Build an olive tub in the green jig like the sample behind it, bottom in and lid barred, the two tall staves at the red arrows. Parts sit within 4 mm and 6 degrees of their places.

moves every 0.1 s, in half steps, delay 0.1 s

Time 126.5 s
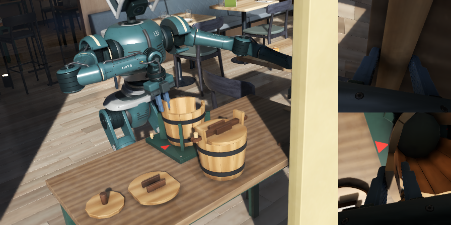C524 R482647580509599506581490558024e406597552 L631691634500600500419500442043e576619681

R500498500 L500496500500500500490
R500490500 L500476500500500500490
R498480498 L500450500500500498490
R496468499 L498418498
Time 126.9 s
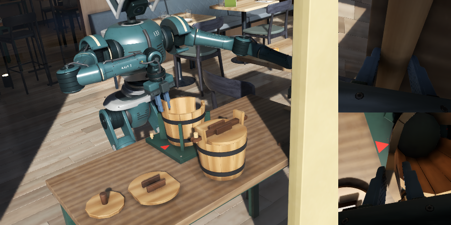C524 R482647580509599506581490558024e406597552 L631689634500600500419500442042e576618682

R495458497 L489392498498504502500
R495448497e498470502 L471382498495512505500e512450547
R498440498500500500506e498466502 L447388499491520506500e511454561
R509436506507496494500e505474503 L416408497487530507500
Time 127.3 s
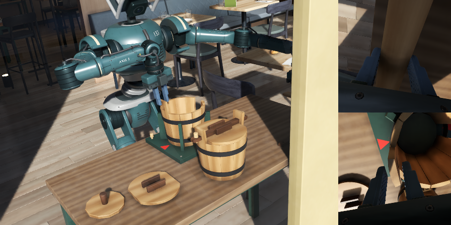C524 R481640580509599506581490558024e405593552 L629671633500600499417500444042e579610690

R526438515514492489500e511484502 L392430494482540510500
R544450526523488483500 L378450493478546511500
R558464535530484477500 L370462494475548509500
R565474540533482473500 L368466493475548507500
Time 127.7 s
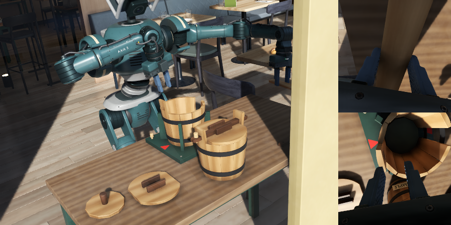C524 R486625583516597516577478560030e407589553 L607652632493599487405489470041e579605706

R568474541535482470500 L365468491475548505500
R568472541534484468500e531530500 L365468491472548504500
R567470539532484469500e529530500 L366468493470546504500
R563470538528486470500 L368466493470546502500
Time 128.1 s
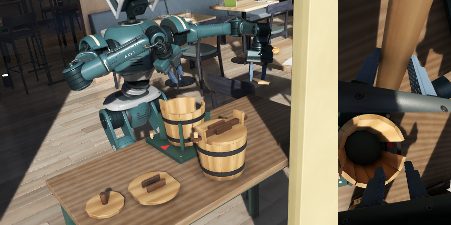C524 R500620591531585542561448560030e414596552 L579645630484595473401485507041e576604718

R558474535526488470500 L367464491467546499500
R549478529523490475500 L372466492467544497500
R541480522520492478500 L382470494469538496500
R532484518515494483500 L407476495475530499500
